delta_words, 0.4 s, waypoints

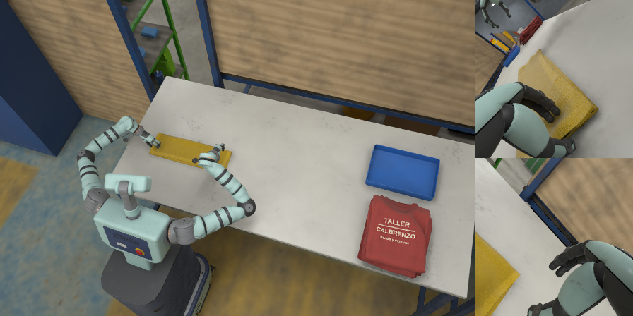R -265 1845 1107, 6 99 16, 34 -17 93, 52, tips 13 7 104, 18 71 105, 3 72 105. L -664 2021 1294, 14 99 -5, -92 15 35, 35, tips 13 -17 104, 18 -65 105, 3 -64 105. Base. Camera 2877, -8 86 51, 100 9 0

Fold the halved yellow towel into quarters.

R away 1 open 1t500500500i500499500m500500500 L right 2 down 4 tipnear 1 tipright 1 close 21t501484497i500511498m500505498 B500501500
